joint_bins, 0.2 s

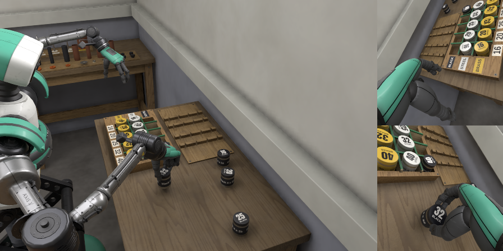R joints 74 74 -60 120 87 -60 -1, 477 -204 940, 0 1 -100, 71 71 0, 39, tips 15 18 124, 24 73 126, 7 73 125, -10 41 57, -22 41 52. L joints 51 103 -30 108 124 -68 -36, 426 391 1041, -2 0 -100, -71 70 1, 93, tips 15 7 124, 24 -101 126, 7 -101 125, -10 -40 66, -21 -39 60. Torso joints 210. Base. Camera 280 -1004 1642, 29 80 -54, 94 -34 -1

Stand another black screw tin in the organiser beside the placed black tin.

142 109 131 124 125 109 143 66 128 128 128 128 128 128 128 128 128 128 128 128 128 129 127 128 127 128 128 128 128 128 248 128 128 128 128 128 128 128 128 128 128 128 128 128 128 128 128 128 128 128
